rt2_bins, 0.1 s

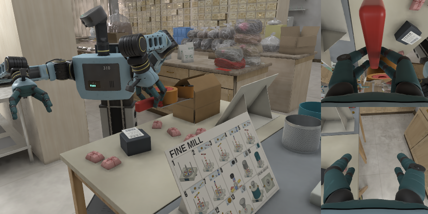R 565 -101 1102, 55 54 -64, 71 -71 1, 99, tips 19 -58 131, 19 57 132, -19 58 131, -19 -58 132. L 500 335 1122, -36 21 -91, -50 -86 0, 15, tips 19 15 130, 19 -16 131, -19 -16 131, -19 16 131. Base. Camera 1360 482 1396, -94 -14 -33, -13 99 -3

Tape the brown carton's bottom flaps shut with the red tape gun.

0 128 128 128 128 128 128 28 128 128 128 128 128 128 128 128 128 128 128 128 128 128 128 128 128 128 255 128 129 129 128 128 128 128 128 128 128 128 128 128 128 128
